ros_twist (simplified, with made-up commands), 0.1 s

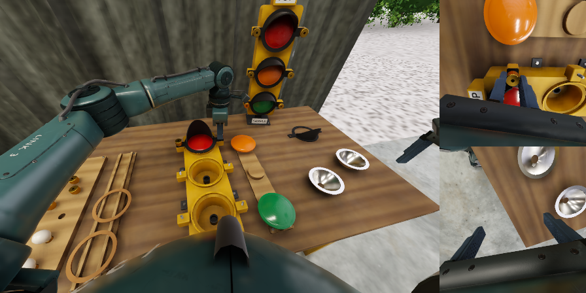R 321 -448 1026, 0 0 -100, 100 5 0, 110. L 548 26 953, -1 0 -100, -100 -6 1, 23. Base. Head 3 44. Camera 111 4 1306, 72 4 -69, 5 -100 0

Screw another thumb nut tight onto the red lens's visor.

right_twist: {linear: {x: 0.000, y: 0.000, z: 0.000}, angular: {x: 0.00, y: 0.00, z: 0.00}}
right_gripper: {position: 0.110}
left_twist: {linear: {x: -0.001, y: 0.004, z: -0.016}, angular: {x: -0.01, y: 0.01, z: -1.00}}
left_gripper: {position: 0.000}
cmd_vel: {linear: {x: 0.000, y: 0.000}, angular: {z: 0.00}}
head: {pan: 0.00, tilt: 0.00}
